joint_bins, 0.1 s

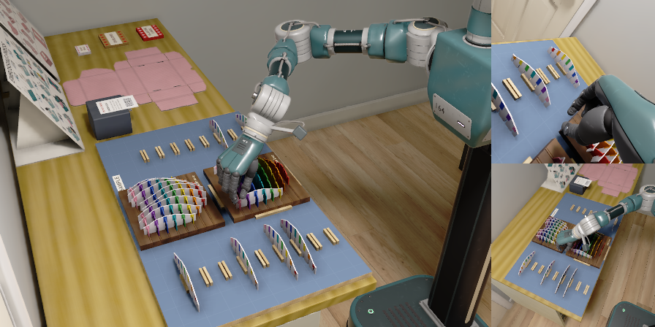R joints 78 45 -85 104 54 -53 41, 601 -62 116, 11 6 -99, 88 45 12, 3, tips 15 33 125, 16 60 126, 6 44 74, -10 40 66, -21 39 60. Torso joints 658. Camera 956 889 947, -29 -75 -59, -93 37 -1

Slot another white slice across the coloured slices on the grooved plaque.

127 114 129 123 116 113 149 10 128 128 128 128 128 128 128 128 128 128 128 128 128 128 128 128
